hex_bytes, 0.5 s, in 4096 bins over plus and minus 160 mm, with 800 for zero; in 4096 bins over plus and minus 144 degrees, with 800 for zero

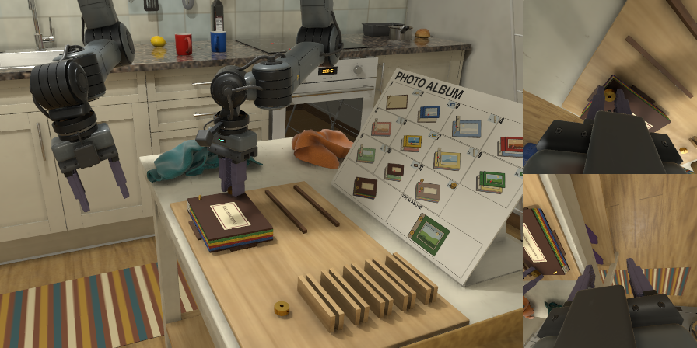R -277 371 759, 19 98 8, -91 21 -37, 60. L -56 409 885, 0 100 0, 75 0 -66, 21. Base. Camera 1283, 0 40 92, 100 -1 0

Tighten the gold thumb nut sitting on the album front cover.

8008008008008008005D88078037F68017FAA529E4800800800
